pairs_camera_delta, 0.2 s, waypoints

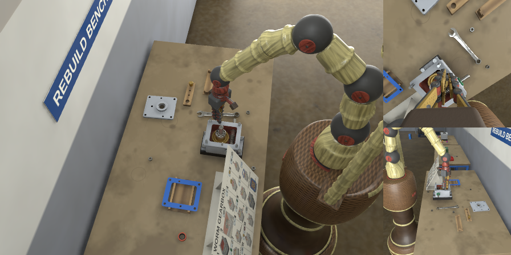R 121 -47 1562, 4 53 85, 71 -61 35, 6. Base. Camera 1465, -4 -53 -85

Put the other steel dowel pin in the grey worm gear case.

position x=+1 y=+5 z=+7 rotation rx=-0.3 ry=-5.8 rz=-8.9 grip=-6 | base forward=+0 left=+0 turn_left=+0.0
